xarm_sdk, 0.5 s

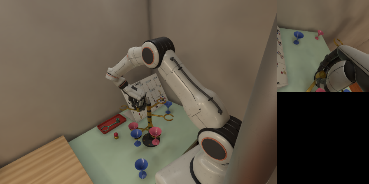R 644 -10 210, 4 3 -100, -60 -80 -5, 18, tips 22 47 176, 33 85 178, 9 86 178, -14 58 81, -31 59 73. Base. Camera -106 367 790, 78 -41 -48, -51 -86 -9
arm.set_servo_cartesian([643.7, -10.0, 209.8, -177.1, -1.0, -37.1])
arm.set_gripper_position(111)
arm.move_thumb(22.2, 46.8, 176.3)
arm.move_index(33.4, 85.2, 177.6)
arm.move_middle(8.6, 86.5, 178.3)
arm.move_ring(-14.4, 58.3, 80.8)
arm.move_little(-30.8, 59.0, 73.5)
base.move(0.0, 0.0, 0.0)

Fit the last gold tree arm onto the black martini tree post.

arm.set_servo_cartesian([632.8, 23.7, 319.4, -177.1, -0.9, -58.9])
arm.set_gripper_position(21)
arm.move_thumb(23.6, 70.0, 168.7)
arm.move_index(31.7, 76.0, 174.7)
arm.move_middle(8.1, 72.6, 172.4)
arm.move_ring(-14.3, 60.2, 79.3)
arm.move_little(-30.7, 59.8, 71.8)
base.move(0.1, -0.1, 0.0)
